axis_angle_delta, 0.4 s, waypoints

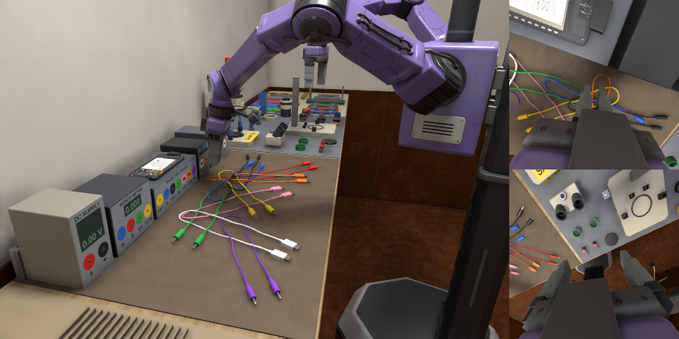R 478 -106 230, 0 0 -100, 0 -100 0, 94. L 563 362 73, 15 8 -99, 44 -90 0, 14. Base. Camera -35 1086 412, 50 -78 -37, -84 -54 0

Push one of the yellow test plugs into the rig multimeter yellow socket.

right position: 0.0 0.0 0.0
left position: 0.2 0.1 -5.7; rotation: -0.03 -0.03 -1.00 1.3
base: 0.0 0.0 0.0
